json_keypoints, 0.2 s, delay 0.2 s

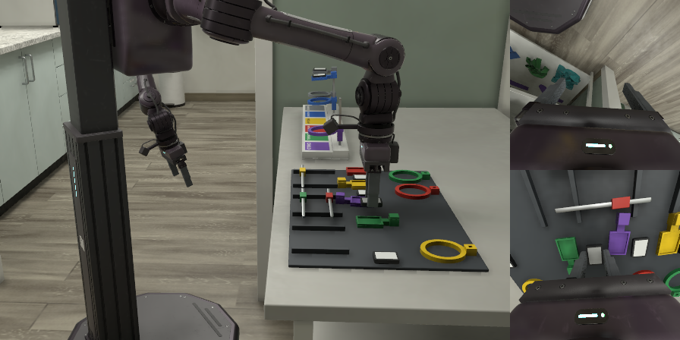R 291 -614 860, 0 0 -100, 54 84 0, 30. L 220 268 638, 30 0 -96, 0 100 0, 110. Base. Camera -431 -1476 1305, 44 83 -33, 88 -47 -1
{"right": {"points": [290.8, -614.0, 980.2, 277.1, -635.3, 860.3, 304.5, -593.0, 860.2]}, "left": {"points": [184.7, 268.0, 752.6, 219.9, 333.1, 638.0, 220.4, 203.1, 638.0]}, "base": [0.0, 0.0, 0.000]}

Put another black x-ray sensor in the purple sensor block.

{"right": {"points": [303.5, -571.9, 981.8, 289.3, -590.2, 861.8, 317.4, -553.7, 861.8]}, "left": {"points": [184.7, 268.0, 752.5, 220.0, 333.2, 638.0, 220.5, 203.2, 637.8]}}
